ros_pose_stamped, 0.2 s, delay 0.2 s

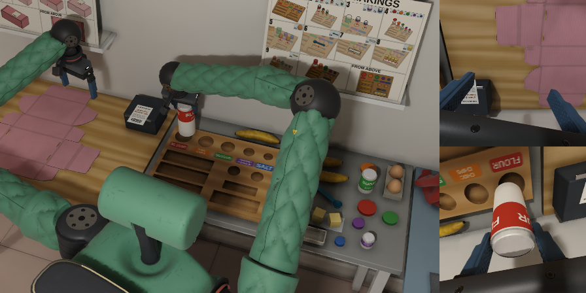R 657 328 164, 37 9 -93, -23 97 0, 57. L 480 617 244, 0 0 -100, 0 100 0, 110. Camera -393 -442 1359, 58 35 -73, 52 -85 1
right_pose: {position: {x: 0.6574, y: 0.3283, z: 0.1638}, orientation: {x: -0.116, y: 0.975, z: 0.022, w: 0.191}}
right_gripper: {position: 0.0571}
left_pose: {position: {x: 0.4799, y: 0.6171, z: 0.2439}, orientation: {x: 0.000, y: -1.000, z: -0.001, w: 0.001}}
left_gripper: {position: 0.1100}

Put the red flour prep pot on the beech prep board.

right_pose: {position: {x: 0.6453, y: 0.3363, z: 0.1517}, orientation: {x: -0.116, y: 0.975, z: 0.023, w: 0.190}}
right_gripper: {position: 0.0471}
left_pose: {position: {x: 0.4805, y: 0.6169, z: 0.2436}, orientation: {x: 0.001, y: -1.000, z: -0.001, w: 0.001}}
